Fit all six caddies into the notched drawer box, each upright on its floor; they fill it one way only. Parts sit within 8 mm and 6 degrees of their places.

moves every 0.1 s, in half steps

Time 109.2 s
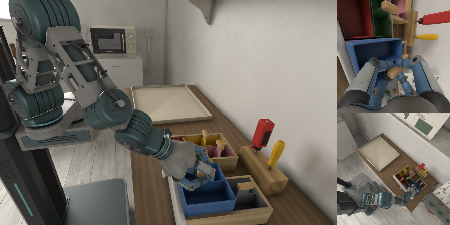C529 R529603346574566511556448436011t500489655i520500656m500519656r490500656e437507356

R502526504t499523485m497460468
R502536504t499523485m497460468e515524489
R502540502t499523485m497460468
R498536500t499523485m497460467
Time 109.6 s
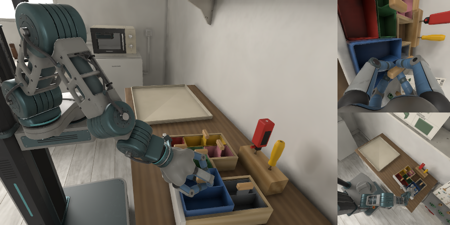C529 R530610347574566511556448436011t500489655i520500656m500519656r490500656e441511354

R500532500t499523485m497460467
R500524500t499523485m497460467
R498518500t499523485m497460467
R498510500t499523485m497460467
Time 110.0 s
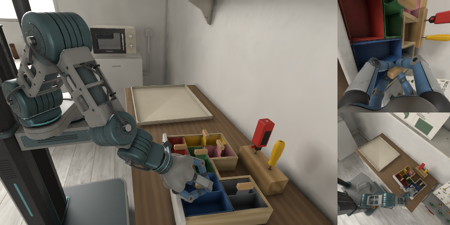C529 R530616346574566511556448436011t500489655i520500656m500519656r490500656e444514352

R498506502t499522485m497460467
Rt499522485m497460467
Rt499522485m497460467
Rt499522485m497460467
Rt499522485m497460467
Rt499522485m497460467
R500502500t499513493i476500486m498475485r519500488
R500500500t500501499i498500499m500498499r502500499
Rt500498500i502500500m500502500r498500500
Rt500496500i504500500m500504500r496500500
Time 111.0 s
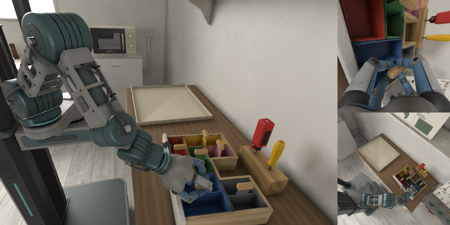C529 R530616347574566511556448436016t500486655i523500656m500521656r487500656e444514352

R502498500t500488500i509500500m500509500r486500500
R502496500t500482501i514500500m500514500r480500500
R500496500i513500501m500513501r483500501
R500496500t500493501i504500501m500504501r492500501
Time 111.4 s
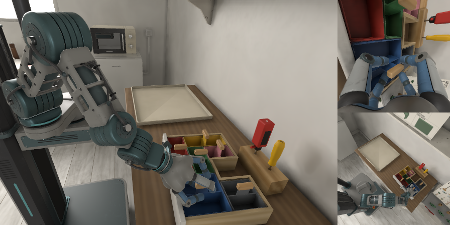C529 R530615347574566511556448436046t500469656i536500657m500534657r470500657e444514352

Rt500499501i496500501m500498501
hold
hold
hold
hold
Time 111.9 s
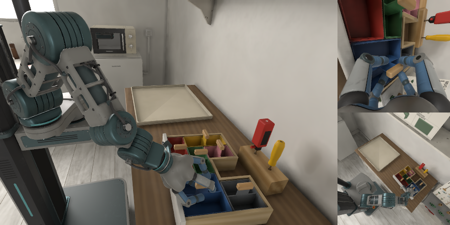C529 R530615347574566511556448436042t500469657i531500657m500531657r469500657e444514352

R500484500t500489500i511500500m500511500r489500500
R500464500t500479500i521500500m500521500r479500500
R498440500m500519500
R498424500
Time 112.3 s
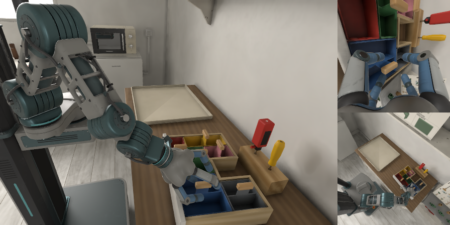C529 R530608347574566511556448436076t500452657i547500658m500547658r453500658e440510354

R500412500
R496410502
R484412505
R467416507
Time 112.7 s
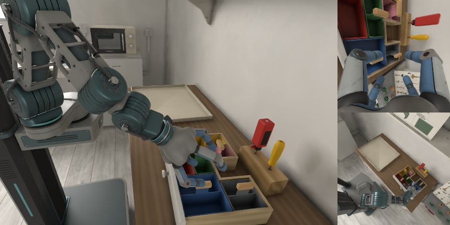C529 R528590347574566511556448436084t500448657i552500657m500551657r449500657e430501360

R447428509
R431444512
R418460515
R414470517
